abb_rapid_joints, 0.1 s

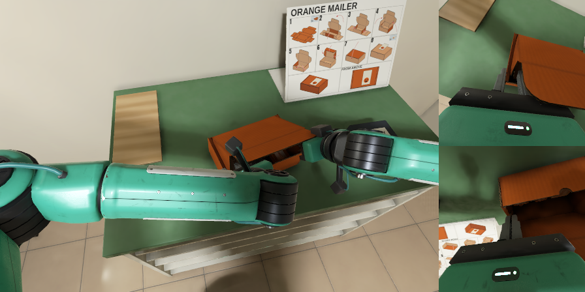R joints 60 62 -77 123 -148 61 65, 595 -266 99, 69 10 -72, -12 99 2, 2. L joints 85 7 -104 108 -139 95 116, 552 -60 106, 68 11 -73, 18 -98 2, 25. Torso joints 660. Base. Camera 298 37 612, 54 -14 -83, -26 -97 -1
T_ROB_R: MoveAbsJ [59.7,62.3,-76.7,123.4,-147.9,61.4,65.2], vmax, fine, tool0;
T_ROB_R: g_MoveTo 2.3;
T_ROB_L: MoveAbsJ [84.9,6.5,-103.8,107.6,-139.3,95.4,116.1], vmax, fine, tool0;
T_ROB_L: g_MoveTo 24.6;
Set_torso [660.3];
Set_base [0.0,0.0,0.0];

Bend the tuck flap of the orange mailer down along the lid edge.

T_ROB_R: MoveAbsJ [59.6,62.0,-76.9,122.8,-147.5,61.4,65.0], vmax, fine, tool0;
T_ROB_R: g_MoveTo 3.5;
T_ROB_L: MoveAbsJ [85.6,8.1,-103.3,113.1,-138.7,98.6,118.0], vmax, fine, tool0;
Set_torso [663.2];
